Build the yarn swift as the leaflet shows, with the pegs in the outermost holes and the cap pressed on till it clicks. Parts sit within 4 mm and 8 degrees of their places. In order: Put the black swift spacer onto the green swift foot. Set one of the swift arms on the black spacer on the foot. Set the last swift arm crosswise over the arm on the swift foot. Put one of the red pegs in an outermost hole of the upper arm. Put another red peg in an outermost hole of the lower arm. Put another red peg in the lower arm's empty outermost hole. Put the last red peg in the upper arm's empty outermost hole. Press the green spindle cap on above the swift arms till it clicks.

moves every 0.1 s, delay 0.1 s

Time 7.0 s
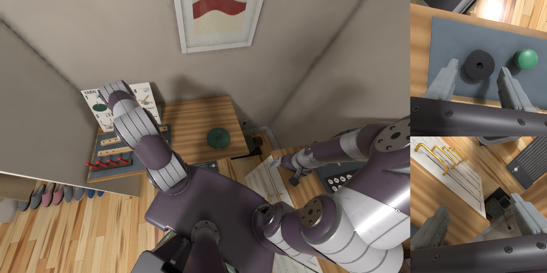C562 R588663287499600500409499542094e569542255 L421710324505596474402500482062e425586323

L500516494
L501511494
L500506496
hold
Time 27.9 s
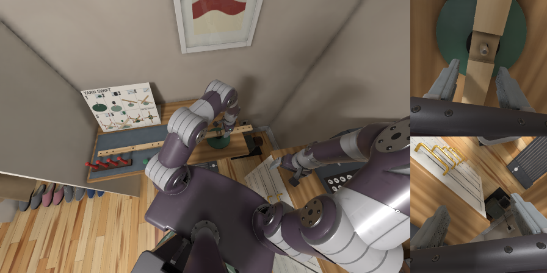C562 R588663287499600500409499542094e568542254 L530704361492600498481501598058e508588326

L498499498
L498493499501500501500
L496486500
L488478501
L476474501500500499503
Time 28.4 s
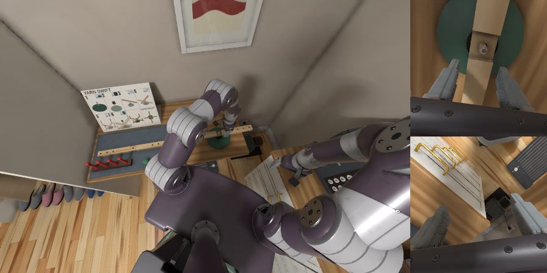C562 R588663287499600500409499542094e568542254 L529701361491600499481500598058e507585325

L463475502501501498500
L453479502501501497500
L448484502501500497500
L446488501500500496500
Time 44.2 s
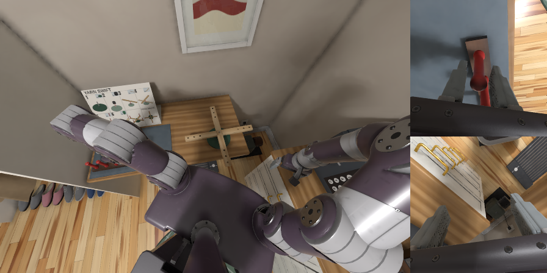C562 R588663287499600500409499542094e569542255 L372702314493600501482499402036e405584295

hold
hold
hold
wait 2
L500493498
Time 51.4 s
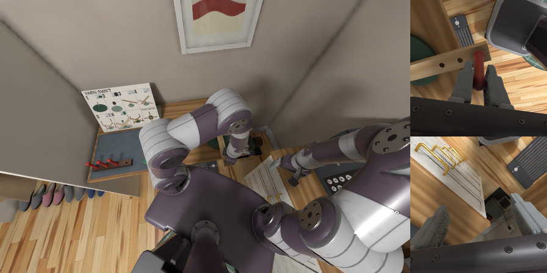C562 R588664287499600500409499542094e568543255 L529690308493600502470500405034e509566291

L498500499
hold
hold
hold
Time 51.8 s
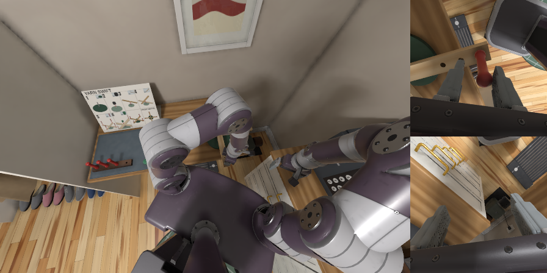C562 R588664287499600500409499542094e568543255 L529690308493600502470500405044e508566291

hold
hold
hold
hold
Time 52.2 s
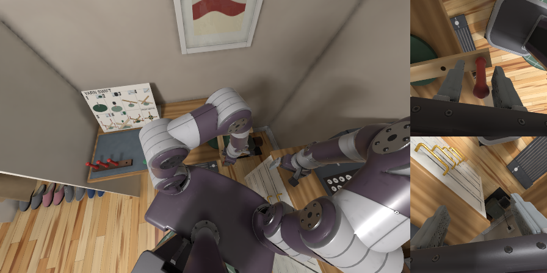C562 R588664287499600500409499542094e568543255 L529690309493600502470500405044e508566291

hold
hold
hold
hold
L499492498
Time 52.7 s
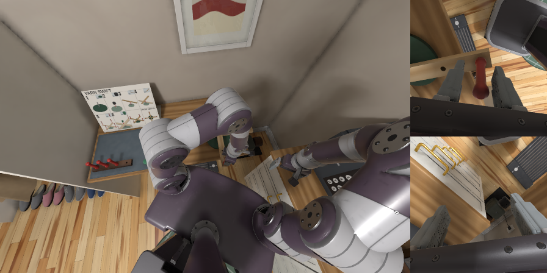C562 R588664287499600500409499542094e568543255 L529690309493600502470500405044e508566291

L498483499
L494472502
L488465506
L477464515
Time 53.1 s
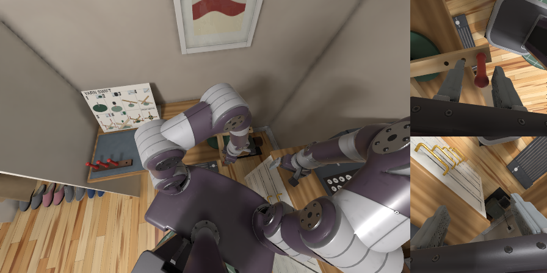C562 R588664287498600500409498542094e568543255 L528683309493600502470500405044e504561290

L466469522501499501500
L458474526
L453478526501499502503
L450482525
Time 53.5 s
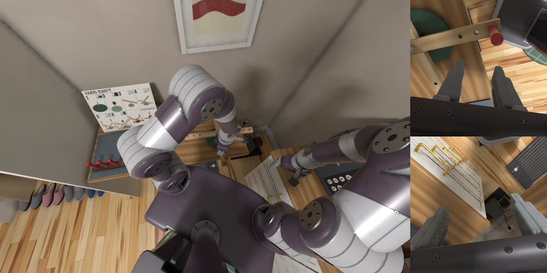C562 R588664287498600500409498542094e568543255 L516669318494600502471501404044e490550289

L448486524501499502500
L447489521501499503500
L445490520501499504500
L444492517
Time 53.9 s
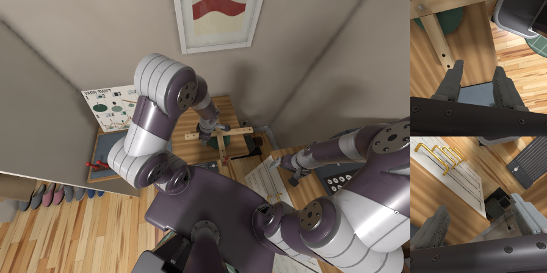C562 R588664287498600500409498542094e568543255 L495663328493600502472500404047e477546289

L442494515501499503500
L441496512501498503500
L441497510
L440499507501499502500
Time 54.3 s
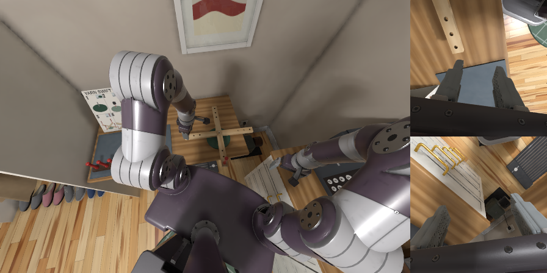C562 R588664287499600500409498542094e568543255 L472660335491600503474500403047e469544290

L440500504501499502500
L440501501
L439503499500499501500
L440504496499498500500
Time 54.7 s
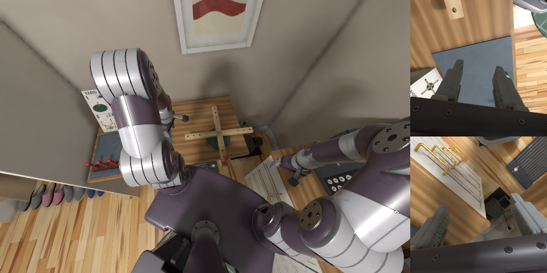C562 R588664287499600500409498542094e568543255 L449660338491599504475501403047e460544292

L441505494
L441507491499499499500
L442508489499499498500
L442509487499499498500
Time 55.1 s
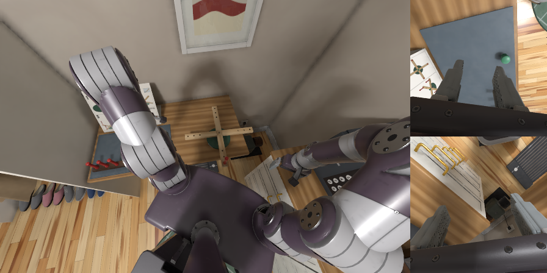C562 R588664287499600500409498542094e569543255 L428662337492600503477501403047e448547296

L443510485499499498500
L444511483499499498500
L445513481499499497500
L447514480499499497500
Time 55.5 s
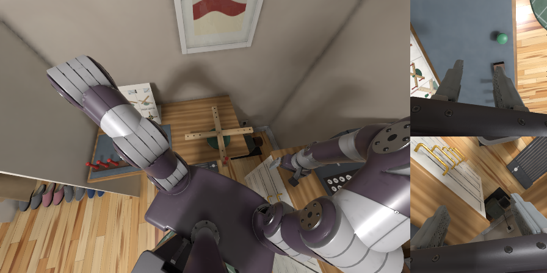C562 R588664287499600500409499542094e569543255 L401666331498600502478501402047e433552297

L448515479499499498500
L449517477499499498500
L450519476499499498500
L451521475499499498500
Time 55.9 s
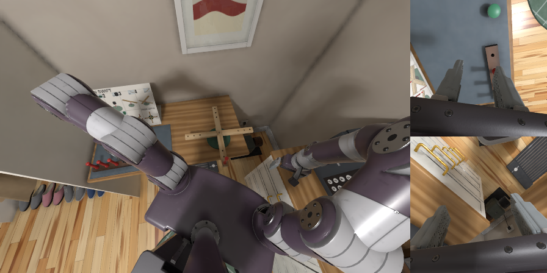C562 R588664287499600500409499542094e569543255 L380671323503600501480501402047e417562295

L454524475499499499500
L461528477499499499500
L471530481
L483526488
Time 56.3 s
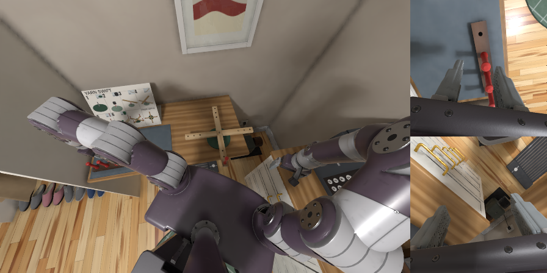C562 R588664287499600500409499542094e569543255 L362681314507600500481501402047e403576292

L494520494
L498511497
hold
L500502498
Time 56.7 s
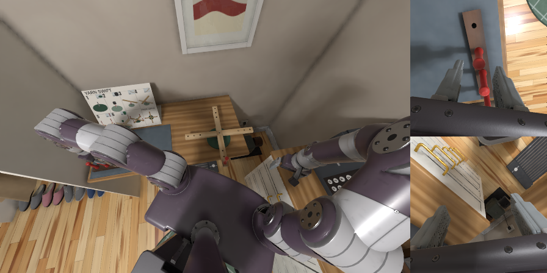C562 R588664287499600500409499542094e569544255 L358689311507600500481501402047e399584291

hold
L500502498500500500495
L500505498
L501510498500500499495
